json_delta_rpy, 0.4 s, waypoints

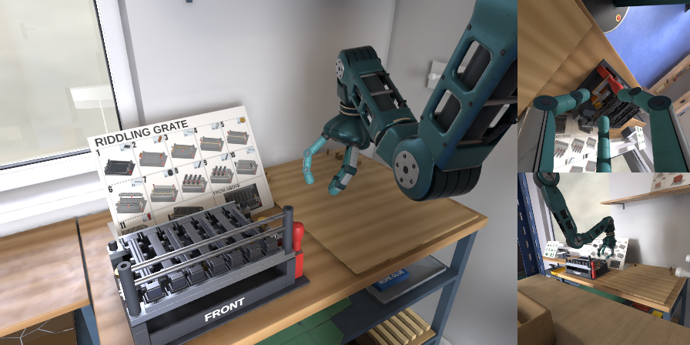R 404 72 195, -27 44 -86, -50 70 51, 50, tips 0 -33 152, 29 17 152, -29 17 152. Base. Camera -205 324 562, 87 -15 -46, -18 -98 -1

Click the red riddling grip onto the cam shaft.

{"arm": {"position": {"x": 22.3, "y": -32.7, "z": -5.0}, "rotation": {"roll": -1.0, "pitch": 4.5, "yaw": 0.4}, "thumb": {"thumb_x": 0.0, "thumb_y": -0.1, "thumb_z": 0.0}, "index": {"index_x": 0.0, "index_y": -0.4, "index_z": -0.2}, "middle": {"middle_x": -0.2, "middle_y": -0.1, "middle_z": -0.1}}}
